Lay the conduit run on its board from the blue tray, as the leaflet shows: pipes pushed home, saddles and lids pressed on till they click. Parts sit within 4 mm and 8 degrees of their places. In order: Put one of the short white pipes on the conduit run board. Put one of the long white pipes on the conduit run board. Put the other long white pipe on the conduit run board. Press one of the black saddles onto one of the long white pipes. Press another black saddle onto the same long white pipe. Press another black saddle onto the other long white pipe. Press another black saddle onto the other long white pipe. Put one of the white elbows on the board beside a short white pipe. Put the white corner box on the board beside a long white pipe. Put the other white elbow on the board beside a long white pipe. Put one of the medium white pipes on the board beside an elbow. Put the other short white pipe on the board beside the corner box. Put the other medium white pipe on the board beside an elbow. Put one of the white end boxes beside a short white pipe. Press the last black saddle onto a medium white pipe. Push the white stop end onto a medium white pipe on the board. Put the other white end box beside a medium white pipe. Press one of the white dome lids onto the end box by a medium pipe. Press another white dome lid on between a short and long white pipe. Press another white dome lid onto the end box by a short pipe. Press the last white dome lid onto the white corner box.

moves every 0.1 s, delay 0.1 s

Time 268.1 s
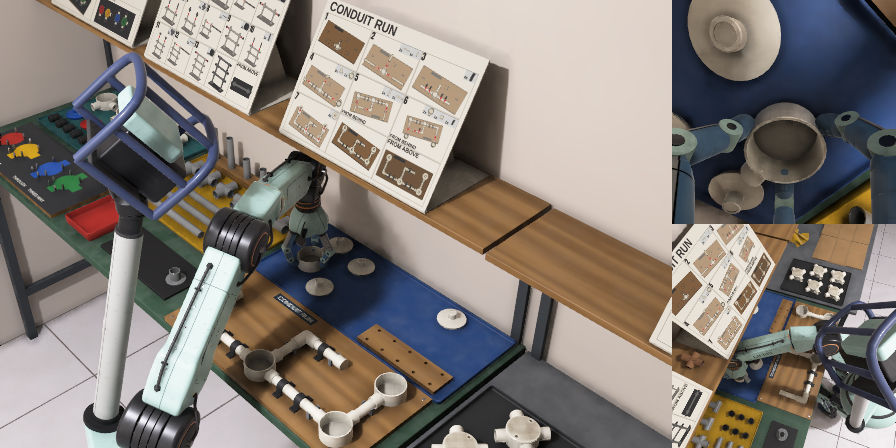C536 R485816655505600505423501563058t500464646i532519646m467519646e453742572

R494489494510516493500
R492493494508525498500
R490496492506532503500
R489498492504535505500
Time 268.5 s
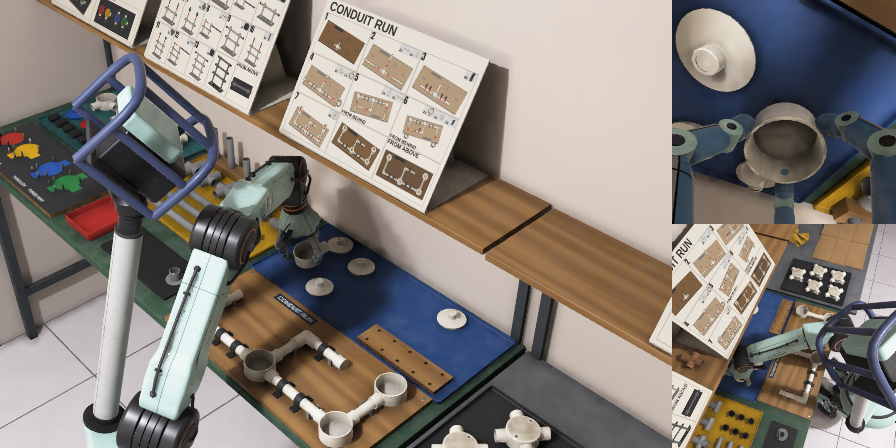C536 R482812653516598515445496583058t500464646i532519646m467519646e448734562

R489498492504535506500
R488498492504535506500
R489498491503535506500
R489499491502535507500
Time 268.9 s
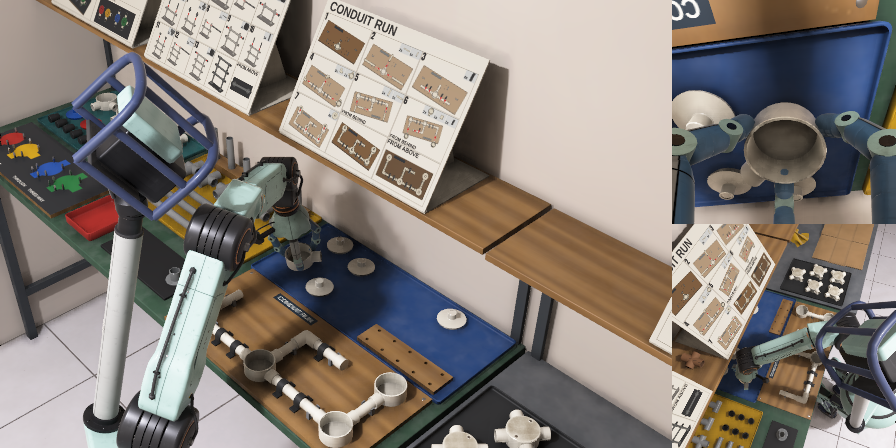C536 R477811650514598513495488599058t500464646i532519646m467519646e447731559

R489498492502535507500
R489498492502536506500
R489499492501536506500
R489499492500535506500
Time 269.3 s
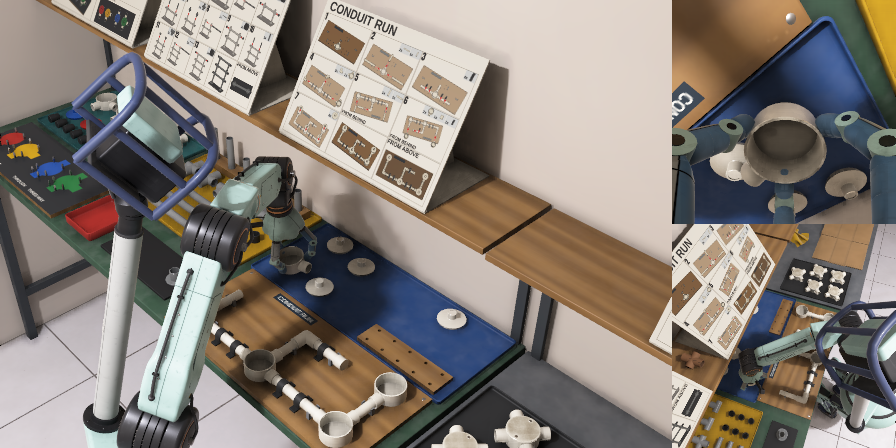C536 R472810646511599509548487587058t500464646i532519646m467519646e446729557

R489498492500535506500
R489498492499535506500
R489498492498536506500
R489498492498536505500
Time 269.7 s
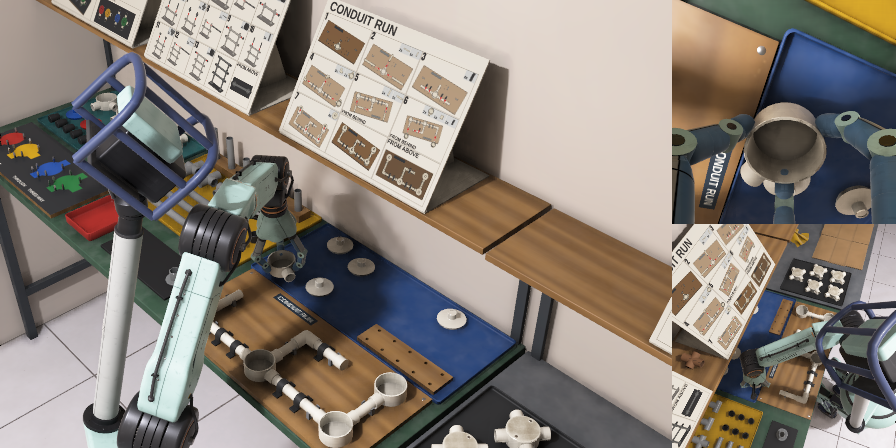C536 R467809642505600504586493550058t500464646i532519646m467519646e445729556

R489498492499536504500
R489498491499536503500
R489499491499535502500
R489499492499536501500
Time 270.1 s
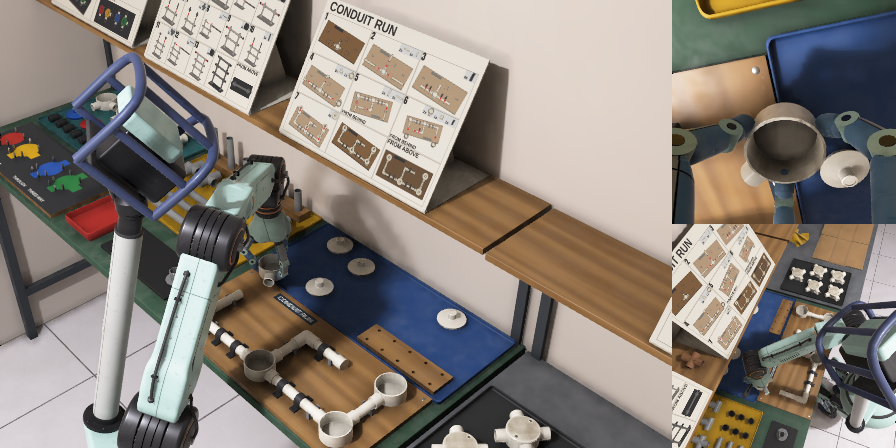C536 R462809638501600501600499498058t500464646i532519646m467519646e444728554

R489499492499535501500
R490502493499532500500
R491506493500527500500
R494512496500517500500
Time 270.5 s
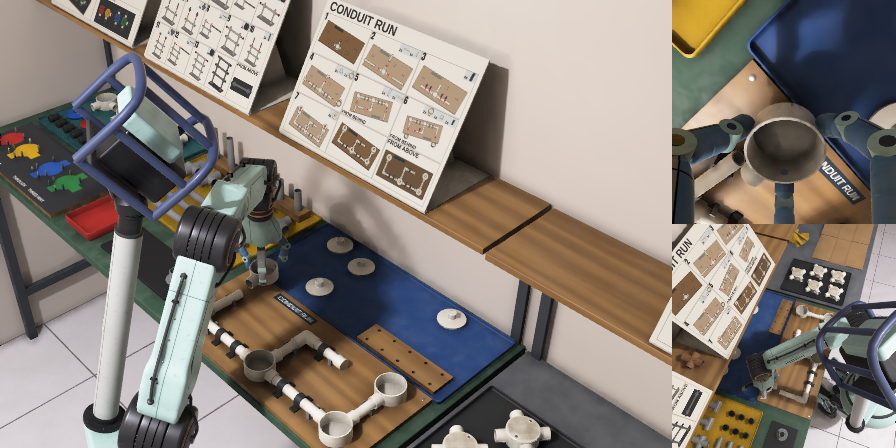C536 R458809635501600500587499450058t500464646i532519646m467519646e443726551

R498516498500507500500
R500513500500502500500
hold
hold
